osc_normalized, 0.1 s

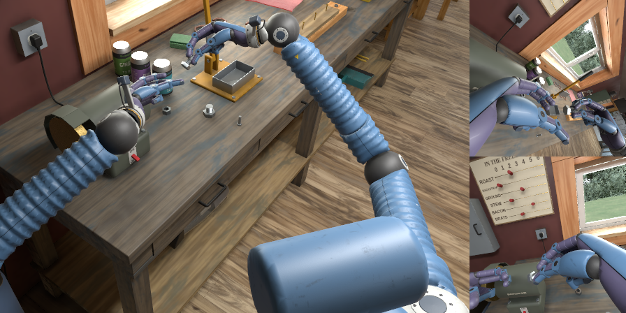R 831 -120 332, -6 85 -52, 97 17 16, 7, tips 15 33 144, 23 54 142, 7 55 142, -9 36 58. L 770 -31 320, 30 -95 4, -89 -26 36, 54, tips 15 -7 144, 24 -75 142, 7 -76 142, -9 -31 71. Camera -115 274 964, 63 -36 -69, -44 -90 6

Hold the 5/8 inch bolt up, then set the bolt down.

[-0.054, 0.051, 0.011, 0.082, 0.005, 0.047, 1.00, 0.000, 0.000, 0.000, 0.000, 0.000, 0.000, 0.000, 0.000, 0.000, 0.000, 0.000, 0.000, 0.008, -0.006, -0.001, -0.023, -0.001, 0.009, 0.08, 0.000, 0.000, 0.000, 0.000, 0.000, 0.000, 0.000, 0.000, 0.000, 0.000, 0.000, 0.000]
